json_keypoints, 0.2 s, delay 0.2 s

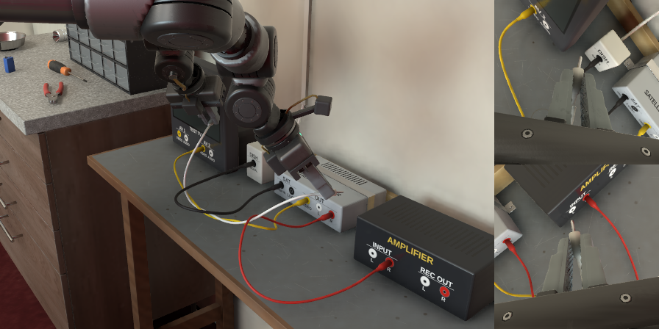R 672 -172 181, 60 -3 -80, -5 -100 1, 10. L 532 197 180, 38 48 -79, 88 -45 14, 10. Camera 368 -1046 656, 17 89 -42, 98 -19 0
{"right": {"points": [599.5, -168.4, 277.1, 672.4, -157.3, 181.2, 671.0, -187.6, 181.4]}, "left": {"points": [486.8, 138.8, 275.4, 545.4, 189.7, 182.6, 518.7, 203.4, 178.3]}}

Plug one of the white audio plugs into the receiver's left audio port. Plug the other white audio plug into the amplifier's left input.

{"right": {"points": [626.6, -212.8, 263.8, 691.4, -179.1, 168.1, 698.3, -198.4, 168.1]}, "left": {"points": [537.3, 58.4, 260.6, 614.2, 74.8, 169.4, 602.5, 90.9, 164.7]}}
